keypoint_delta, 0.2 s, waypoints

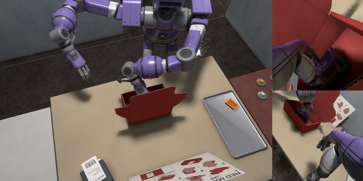R -305 916 683, 0 100 0, 65 0 -76, 75, tips 15 2 124, 21 91 125, 4 91 125, -13 93 122. L 50 1028 549, 45 89 5, -28 8 96, 33, tips 15 -19 124, 21 -69 126, 4 -67 125, -13 -61 122. Base. Camera 1889, -2 86 52, 100 2 0

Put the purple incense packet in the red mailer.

R500499500500501500499501500t500500500i500500500m500499500r500499500 L501517500504499485496502513t500488498i500510498m499504499 B500500500
